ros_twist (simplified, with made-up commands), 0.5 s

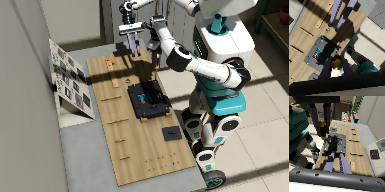R 427 -178 1048, -6 76 -64, 100 8 0, 20. L 337 -80 1069, 0 0 -100, -68 -73 0, 33. Base. Camera 665 1165 2312, -13 -63 -76, -98 20 0

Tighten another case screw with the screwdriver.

right_twist: {linear: {x: 0.000, y: 0.000, z: 0.000}, angular: {x: 0.00, y: 0.00, z: 0.00}}
right_gripper: {position: 0.020}
left_twist: {linear: {x: 0.000, y: 0.000, z: 0.000}, angular: {x: 0.00, y: 0.00, z: 2.14}}
left_gripper: {position: 0.000}
cmd_vel: {linear: {x: 0.000, y: 0.000}, angular: {z: 0.000}}
